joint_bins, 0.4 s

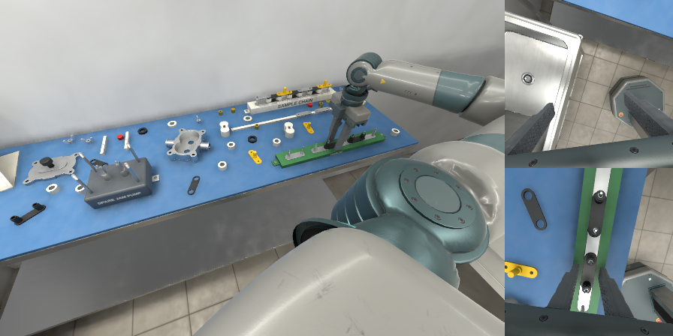R joints 97 110 -100 117 -94 88 -58, 291 -648 32, 0 0 -100, -90 43 0, 37. L joints -9 120 23 108 122 -91 27, 451 474 307, 0 0 -100, 0 -100 0, 128. Torso joints 688. Base. Head -44 49. Camera 108 -55 529, 46 -45 -76, -70 -72 0

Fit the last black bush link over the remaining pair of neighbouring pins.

142 128 144 129 137 156 129 73 128 127 127 129 127 129 129 255 131 128 128 128 128 128
